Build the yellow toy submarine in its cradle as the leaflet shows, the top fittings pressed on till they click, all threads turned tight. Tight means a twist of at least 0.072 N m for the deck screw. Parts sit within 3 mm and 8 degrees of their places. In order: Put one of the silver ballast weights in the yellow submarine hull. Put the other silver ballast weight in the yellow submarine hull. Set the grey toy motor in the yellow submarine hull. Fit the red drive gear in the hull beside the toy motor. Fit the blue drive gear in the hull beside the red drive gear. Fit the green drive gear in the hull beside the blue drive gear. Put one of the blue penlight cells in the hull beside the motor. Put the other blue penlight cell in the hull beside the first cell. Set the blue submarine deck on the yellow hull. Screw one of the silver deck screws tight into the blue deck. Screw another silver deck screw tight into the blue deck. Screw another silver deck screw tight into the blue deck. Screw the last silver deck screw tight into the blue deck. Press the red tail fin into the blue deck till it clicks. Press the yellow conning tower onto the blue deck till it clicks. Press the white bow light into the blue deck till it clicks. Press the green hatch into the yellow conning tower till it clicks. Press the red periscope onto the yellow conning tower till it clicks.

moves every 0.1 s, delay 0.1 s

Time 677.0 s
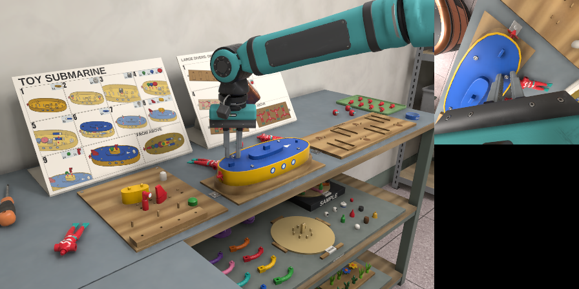C522 R510601478501600500400501494017

R501499499500434501500
R501498499500434500500
R501498499500434500500
R501499500500434500500
R501499500500434501500
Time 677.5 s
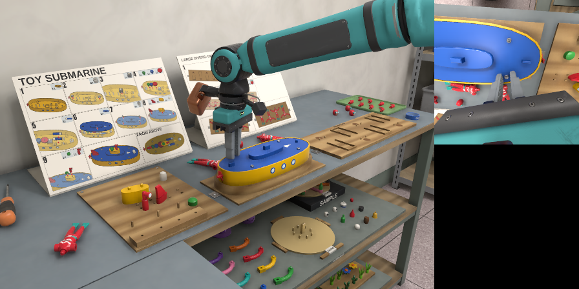C522 R510601478501600500454500411017

R501499500500434501500
R501498499500434500500
R500499499500434500500
R500499499500434500500
R500499500499434500500
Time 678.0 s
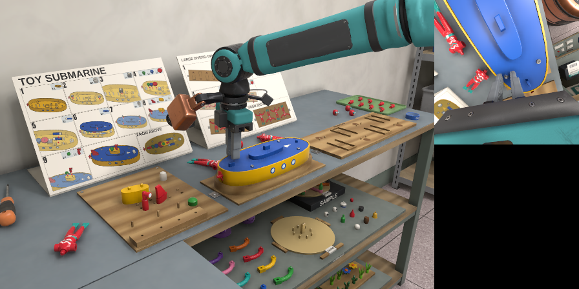C522 R510601478500600501552501415017

R501499500499434500500
R501499500500434500500
R501499499500434500500
R501498499500434499500
R500498499500435499500
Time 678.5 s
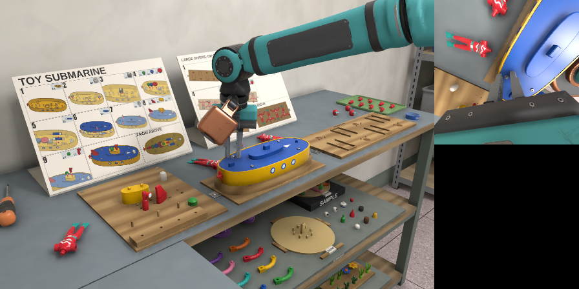C522 R510601478499600500600501501017

R500499500500441499500
R501499500500450500500
R501499500500469500500
R501499499500485500500
hold
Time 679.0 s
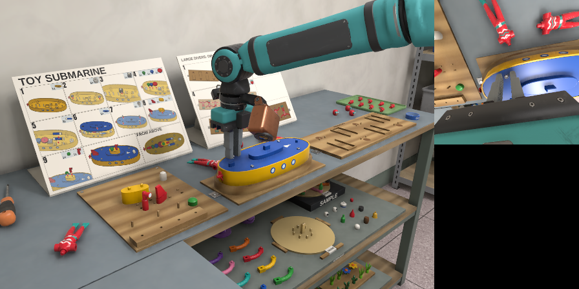C522 R510601479500600500572500570017

hold
hold
R501499500500501500484
hold
hold
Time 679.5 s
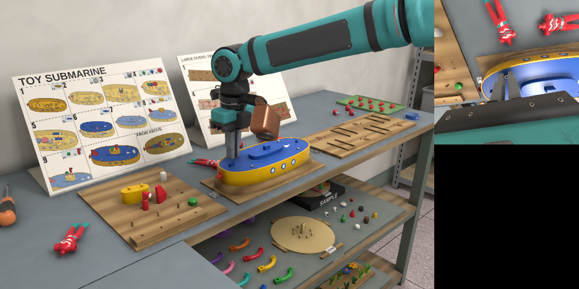C522 R510601478500600500571500570008

hold
R500499500500509500500
R500499500500524500500
R500499500500541500500
R501499500500555500500
R501499500501562501500
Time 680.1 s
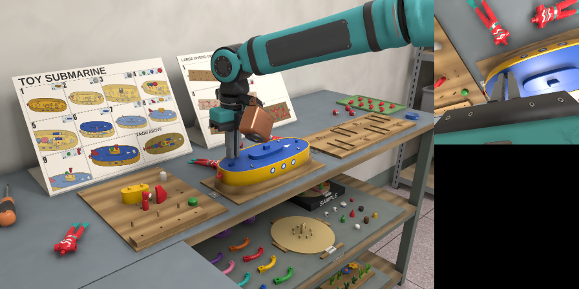C522 R510601478500600500586500551008

R501499500501566501500
R501499500501566501500
R501499500500567500500
R501499500500567500500
R501499500500567501500
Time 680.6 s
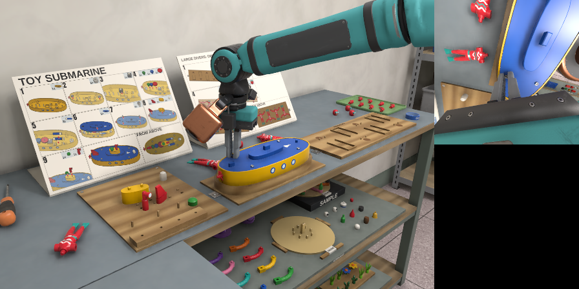C522 R510601478500600500590500456008

R501499500501566501500
R501499500501566500500
R501499500501566500500
R501499500501566500500
R501499500501566500500
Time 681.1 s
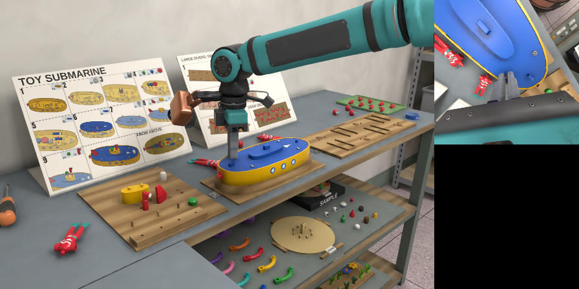C522 R510601479500600499508499400008

R501499499500566500500
R501499499500566500500
R501499499500566500500
R501499499500566499500
R501499499500566499500
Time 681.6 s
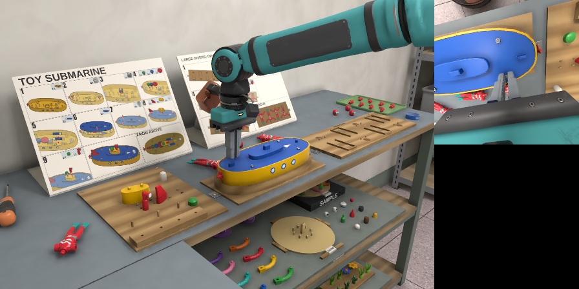C522 R510601479499600500419499442008

R501499499500566499500
R501499499500566499500
R501499500500566499500
R501499500500566499500
R501499500500566500500
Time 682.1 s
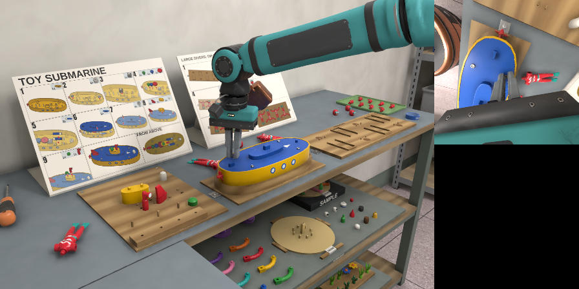C522 R510601479499600500408499540008

R500499499500566500500
R500499499500566500500
R500499499499566500500
R501499499499562500500
R501499500499556500500
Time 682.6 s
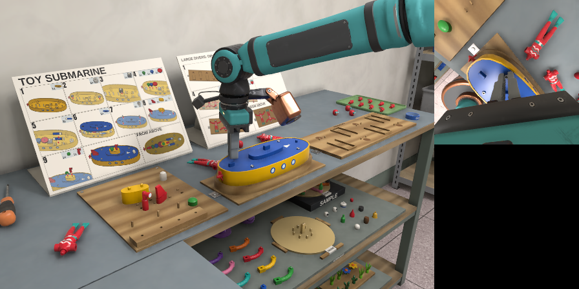C522 R510601478500600501487499599008

R501499500499541500500
R500499500500523501500
R500499500500508501500
hold
hold
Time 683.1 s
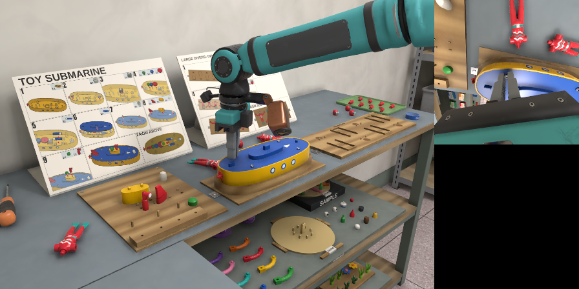C522 R510601478500600500542500591008

R500499500500500500510
R500499500500500500509
hold
hold
R501498499500491500500
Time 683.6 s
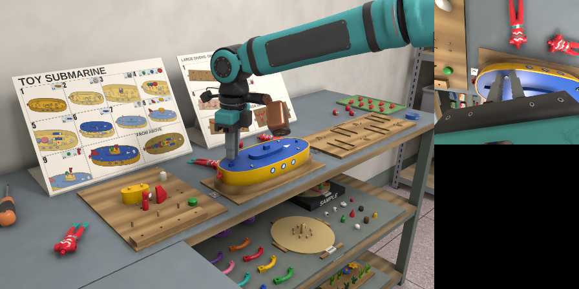C522 R510601479500600500543500590018

R501498499500476500500
R501499499500458500500
R501499499500445500500
R501499499500437500500
R501499499500435500500
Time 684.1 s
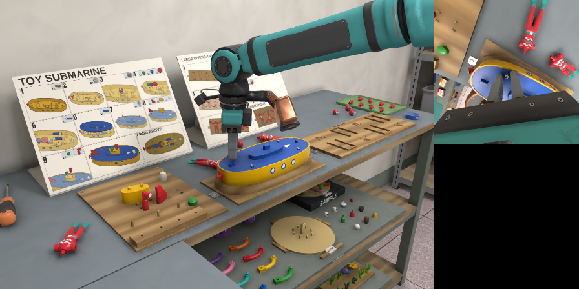C522 R510601479500600500501500600017

R501499500500434500500
R500499500500434500500
R500498500500434501500
R500499499500434501500
R501498499501434501500
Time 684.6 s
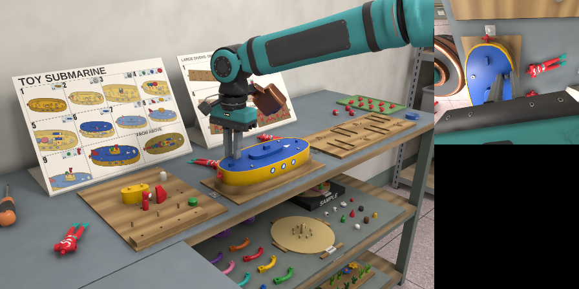C522 R510601479500600499415501553017

R501499499501434500500
R501499499501434500500
R501499499500434500500
R501499500500434501500
R501498500500434501500
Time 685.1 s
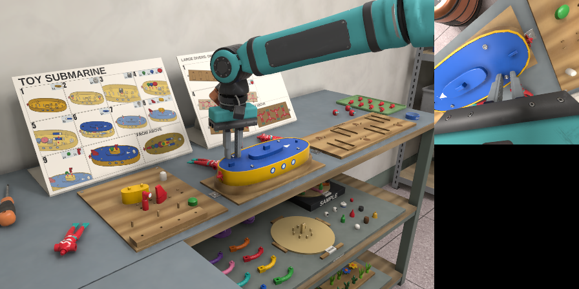C522 R510601478501600500411501455017

R501499500500434501500
R501499499500434500500
R501499499500434500500
R501498499500434500500
R500498500500434500500
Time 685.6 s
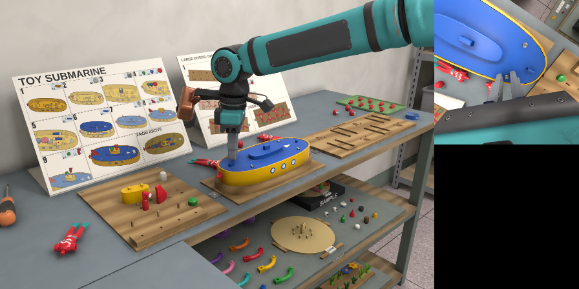C522 R510601478500600500493500400017

R500499500500434500500
R500499500499434500500
R501499499499434500500
R501499499500434500500
R501499499500434500500
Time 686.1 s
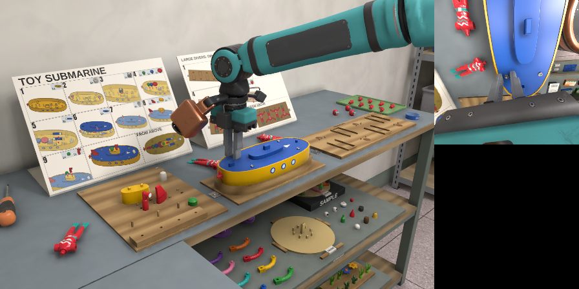C522 R510601479500600500582500443017

R501499500500434500500
R501499500500434499500
R501499500500438499500
R500499499500445499500
R500498499500459500500
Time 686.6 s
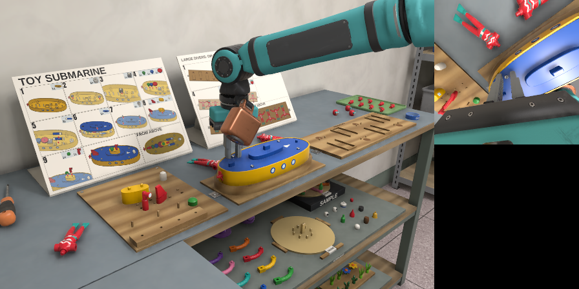C522 R510601479500600500592500540017

R500499499500477500500
hold
R501499500
hold
hold
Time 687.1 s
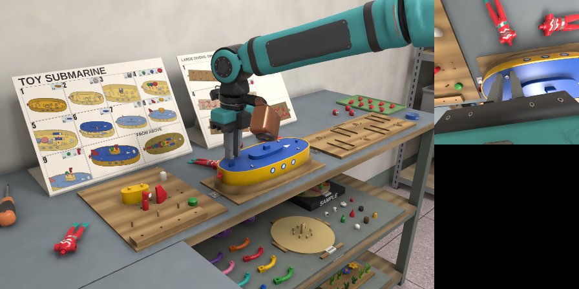C522 R510601479500600500571500571017

R501499499500500500484
hold
hold
hold
R501499499500509500500
R501499499500524500500
